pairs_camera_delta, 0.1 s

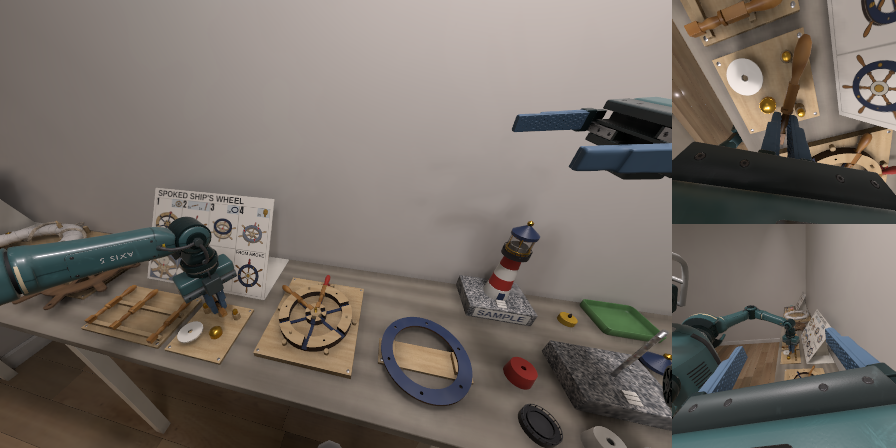R 238 -95 246, -98 -3 18, 16 -61 78, 110. L -290 200 551, 0 86 51, 68 -38 63, 10. Base. Camera 529, 0 -86 -51

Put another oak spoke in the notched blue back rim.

R: position x=+0 y=+0 z=+0 | L: position x=+30 y=-1 z=+1 rotation rx=+0.0 ry=-8.2 rz=-4.8 grip=-10 | base forward=+0 left=+0 turn_left=+0.0
